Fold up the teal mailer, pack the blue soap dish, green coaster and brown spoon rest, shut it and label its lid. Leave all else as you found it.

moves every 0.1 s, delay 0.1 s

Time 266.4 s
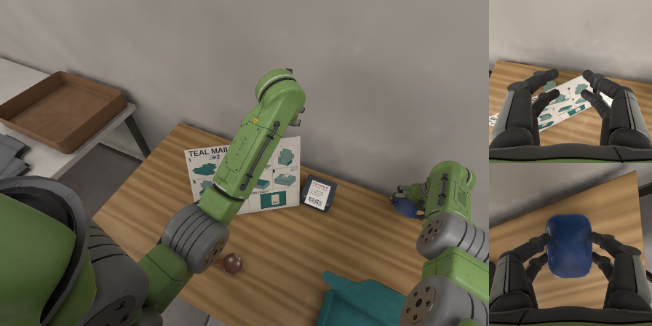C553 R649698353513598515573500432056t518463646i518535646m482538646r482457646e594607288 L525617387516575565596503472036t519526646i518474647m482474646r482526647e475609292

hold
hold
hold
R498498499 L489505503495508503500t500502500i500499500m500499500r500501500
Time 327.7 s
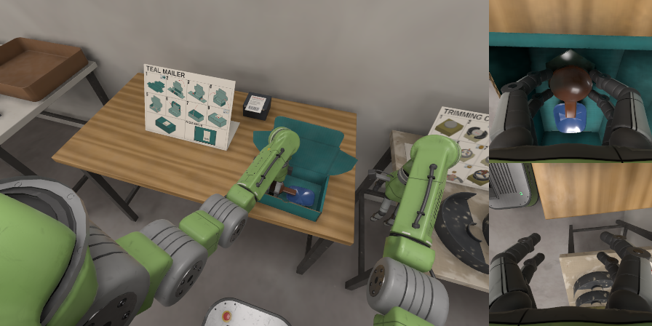C553 R604664337500600500537500593091t519447647i518553646m482553646r482446647e568619271 L527695374499600500537500593054t519536647i518466646m482464647r482538646e485628309

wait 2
Lt500496499i500506499m500507499r500492499
Lt500501500i500501500m500501500r500499500
Li500499500m500499500r500501500
Lt500501500i500498500m500498500r500501500
Lt500502500i500498500m500498500r500502500
Lt500503500i500497500m500497500r500503500
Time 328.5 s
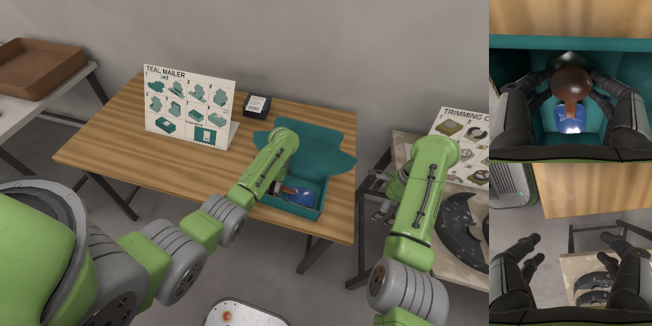C553 R604664337500600500537500593091t519447647i518553646m482553646r482446647e568619271 L527695374500600500536500593058t519538647i518463646m482461647r482540647e484628309

Lt500508500i500490500m500492500r500508500
Lt500510500i500488500m500490500r500509500
Lr500506500
Lt499504500m500496500
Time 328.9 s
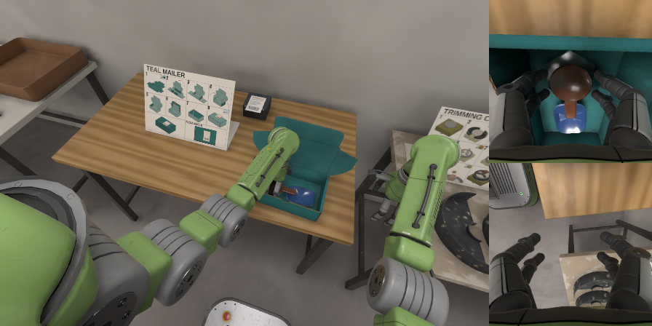C553 R604664337500600500537500593091t519447647i518553646m482553646r482446647e568619271 L527695374500600500536500593077t519547647i518454647m482453647r482548647e484628309

hold
hold
L499487499
L499465499
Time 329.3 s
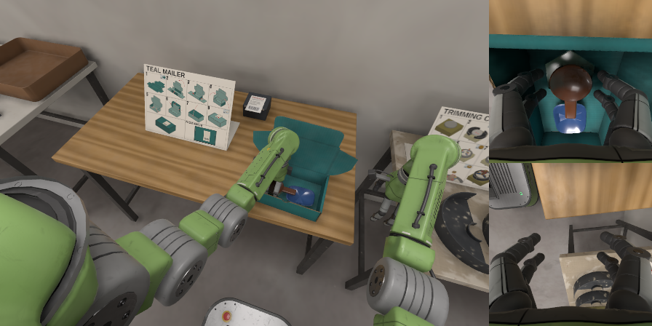C553 R604664337500600500537500593091t519447647i518553646m482553646r482446647e568619270 L527693374500600500536500593082t518549647i518451647m482451647r482549647e484628309

L499448500
L499443499
L499455499
L499477500
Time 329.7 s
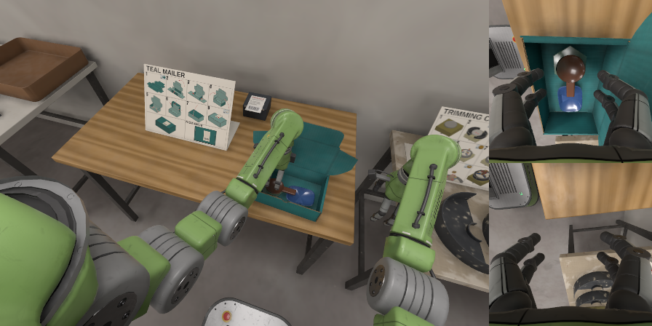C553 R604664337500600500537500593091t519447647i518553646m482553646r482446647e568619271 L527672374500600501536499593082t518549647i518451646m482451647r482549647e485624310

hold
hold
hold
L492480476
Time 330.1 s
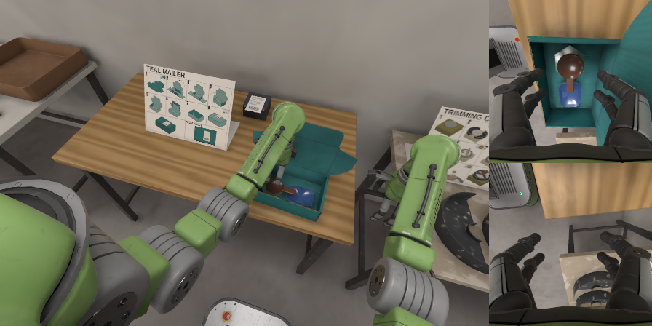C553 R604664337500600500537500593091t519447647i518553646m482553646r482446647e568619270 L527671374500600500536500593082t518549647i518451646m482451647r482549647e485623310

L485460454
L485461456
L491480477
hold
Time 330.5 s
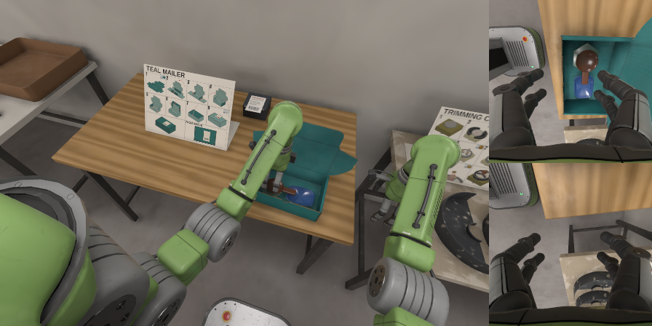C553 R604664338500600500537500593091t519447647i518553646m482553646r482446647e569619271 L522658360500600502536498593082t518549647i518451646m482451647r482549647e480623300

L500500502
hold
B501504496
B502514486
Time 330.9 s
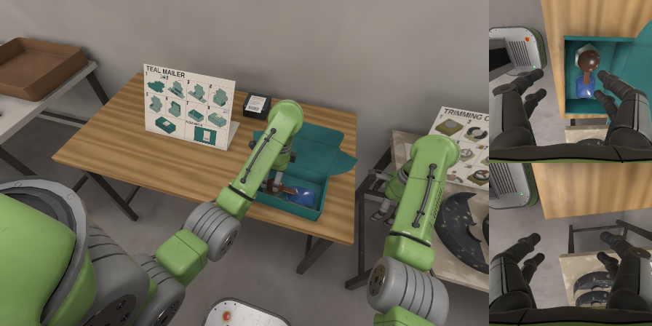C553 R603665337500600500537500593091t519447647i518553646m482553646r482446647e568619270 L522659360499600500536500593082t518549647i518451646m482451647r482549647e480622300

B503525476
B503527475
L495500501 B502517485
hold
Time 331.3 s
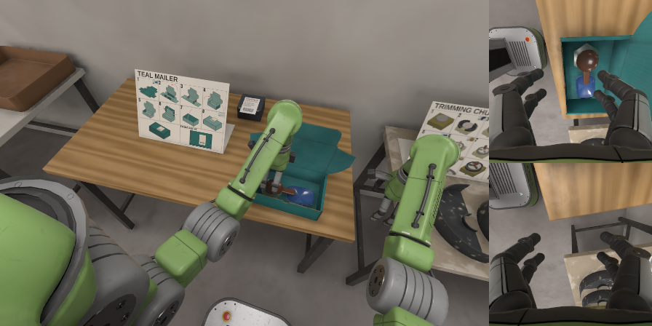C553 R604664338500600500537500593091t519447647i518553646m482553646r482446647e570619270 L523659360500600500536500593082t518549647i518451646m482451647r482549647e482622300

hold
hold
hold
hold
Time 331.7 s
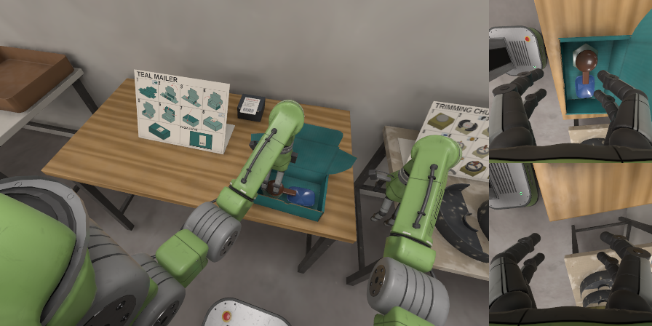C553 R603665338499600500537500593091t519447647i518553646m482553646r482446647e567619271 L522659360499600500537500593082t518549647i518451646m482451647r482549647e479622301

hold
hold
hold
hold
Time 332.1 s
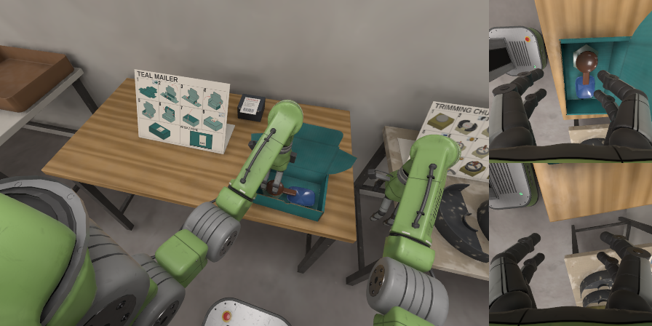C553 R604664337500600500537500593091t519447647i518553646m482553646r482446647e569619270 L523659360500600500536500593082t518549647i518451646m482451647r482549647e481622300

hold
R497494507501480501500t500503500i500495500m500495500r500505500e501501501 L487487523498498496500t500494500i500505500m500504500r500496500e496483518
R492489515502460502500t500509500i500489500m500489500r500510500 L473474549496495492500t500489500i500510500m500510500r500490500
R489487521502452502500t500510500i500487500m500487500r500512500 L466466562496494490500t500488500i500512500m500512500r500488500
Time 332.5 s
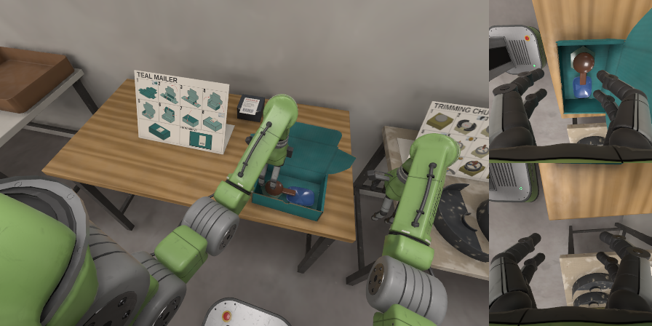C553 R602663341498600502510499600083t519450647i518549646m482549646r482451647e568619274 L517655370505600497533501594073t518544647i518455646m482455647r482545647e478617308

R488488521502451502500t500509500i500487500m500487500r500512500 L468468563497495490500t500491500i500512500m500512500r500488500
R490487520504451502500t500506500i500488500m500488500r500512500 L478472566499495490500t500489500i500512500m500512500r500488500
R491487518504451502500t500505500i500488500m500488500r500512500 L488478563501495491500t500488500i500512500m500512500r500488500
R492487518504451502500t500506500i500488500m500488500r500512500 L494486540502496495500t500488500i500512500m500512500r500488500
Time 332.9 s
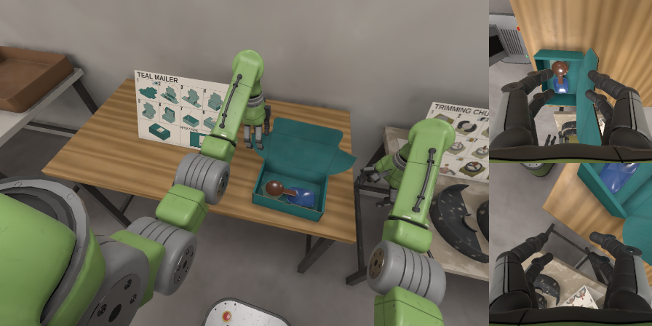C553 R598658349494600503442494581058t519460647i518534646m482534646r482465647e571616279 L509644396518598494527501596044t518529647i518469647m482469647r482530647e475603328

R492487518505452502500t500510500i500488500m500488500r500512500 L498493514502498498500t500497499i500504499m500504499r500496499
R492487517506452501500t500512500i500494500m500495500r500510500 L499498500t500494498i500509498m500509498r500491498
R491486517507452501500t500512500i500496500m500495500r500505500 Lt500497500i500504500m500504500r500496500
R490487518507452501500t500501500i500498500r500503500 Lt500498500i500502500m500503500r500497500
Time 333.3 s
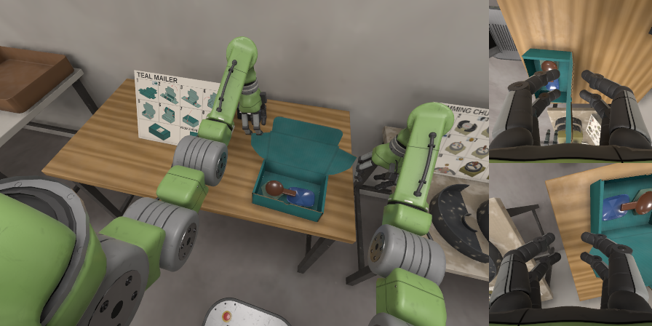C553 R595653357489599505403488523035t519473647i518524646m482524646r482477647e572613286 L508642400520598495525499597027t518521646i518479645m482479646r482521646e474601331

R490487519507451500500t500505498i500488497m500488497r500511497 Lt500495499i500506498m500507498r500494498
R491487519507452500500t500504500i500498500m500498500r500502500 Lt500499500i500501500m500501500r500499500
R492487519508452500500t500505499i500496499m500496499r500505499 Lt500497499i500505499m500505499r500495499
R491487518509452500500t500510498i500490497m500489497r500511496 Lt500502501i500497502m500497502r500503502
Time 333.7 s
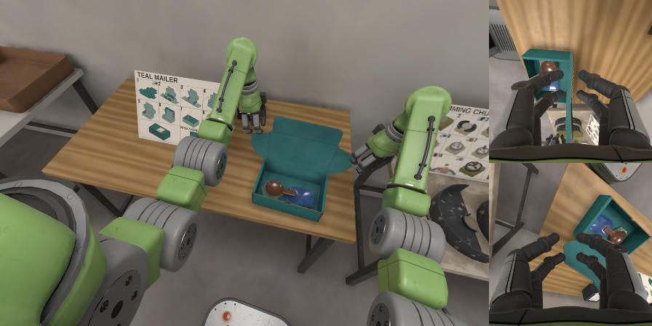C553 R591648366485599505412489453025t519478646i518518645m482518646r482482646e573609294 L508643400520598496525499597022t518519646i518481645m482482645r482518645e475601330

R491487517510452500500t500501501i500503501m500503501r500497501 Lm500497501
R491487517510452500500e502496509 Le500488499
R492488516509456500500e502489518
R494491510506472499500e501490512
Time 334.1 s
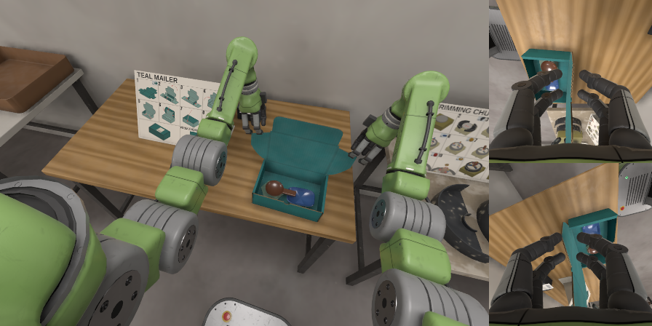C553 R587643374480598506462498407025t519479647i518520646m482520646r482481646e574605301 L508642400520598496525499597025t518520646i518479647m482479646r482521647e474598330

R497496503e500495505
R499498499501498500500
hold
R500499497
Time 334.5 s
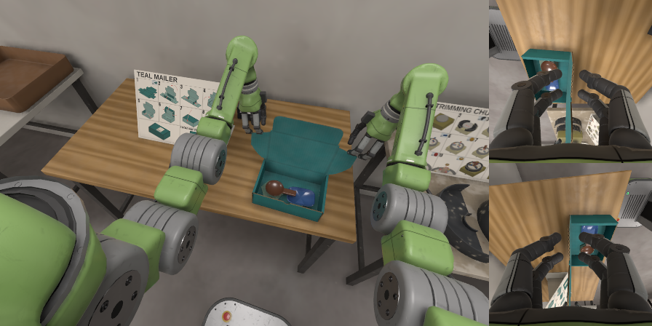C553 R587642375480598506472500404026t519479647i518521646m482521646r482480647e574603301 L508642400520598496525499597025t518520646i518479647m482479646r482521647e474598330

hold
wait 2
R499499497
hold
hold
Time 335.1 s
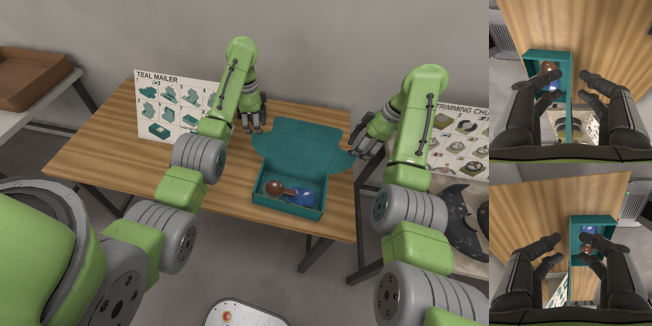C553 R587642375480598507471501404026t519479647i518521646m482521646r482480647e574604301 L508642400520598496525499597025t518520646i518479647m482479646r482521647e474598330

hold
R497512500499501500500 L503512499499500500500
R495525503497502501500 L507526500497501501500
R494531505496501501500 L508532502496501501500
